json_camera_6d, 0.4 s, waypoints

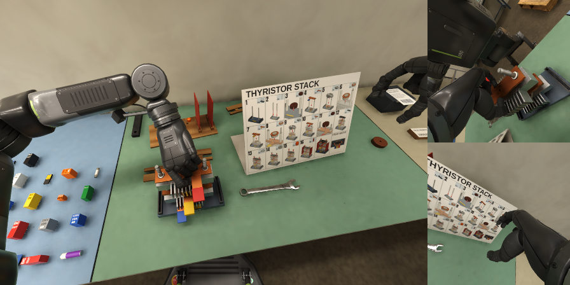R 402 -87 382, 0 61 79, 0 -79 61, 70, tips 15 4 124, 24 89 125, 7 89 125, -10 40 66, -22 39 59. L -64 76 431, 33 59 74, -15 -74 65, 17, tips 17 -26 106, 17 -71 108, 7 -45 63, -10 -43 56, -22 -42 51. Base. Head 0 48. Camera 562, 0 -62 -79
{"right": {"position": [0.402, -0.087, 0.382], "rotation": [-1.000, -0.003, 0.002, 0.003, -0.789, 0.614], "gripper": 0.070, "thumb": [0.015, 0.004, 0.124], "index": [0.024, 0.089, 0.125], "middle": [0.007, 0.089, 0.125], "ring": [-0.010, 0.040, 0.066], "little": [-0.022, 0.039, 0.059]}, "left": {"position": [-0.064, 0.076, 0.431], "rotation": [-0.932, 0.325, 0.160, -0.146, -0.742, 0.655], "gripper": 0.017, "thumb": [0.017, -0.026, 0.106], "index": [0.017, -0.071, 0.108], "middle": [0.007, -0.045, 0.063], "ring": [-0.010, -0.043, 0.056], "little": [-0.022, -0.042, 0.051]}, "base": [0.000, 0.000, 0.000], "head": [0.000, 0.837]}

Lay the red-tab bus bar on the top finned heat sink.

{"right": {"position": [0.402, -0.087, 0.382], "rotation": [-1.000, -0.002, 0.005, 0.005, -0.786, 0.618], "gripper": 0.069, "thumb": [0.015, 0.003, 0.124], "index": [0.024, 0.089, 0.125], "middle": [0.007, 0.089, 0.125], "ring": [-0.010, 0.040, 0.066], "little": [-0.021, 0.039, 0.059]}, "left": {"position": [-0.064, 0.079, 0.437], "rotation": [-0.933, 0.321, 0.161, -0.145, -0.748, 0.648], "gripper": 0.002, "thumb": [0.018, -0.040, 0.100], "index": [0.020, -0.054, 0.099], "middle": [0.007, -0.045, 0.063], "ring": [-0.011, -0.042, 0.056], "little": [-0.022, -0.041, 0.051]}, "base": [-0.001, 0.000, 0.000], "head": [0.002, 0.837]}
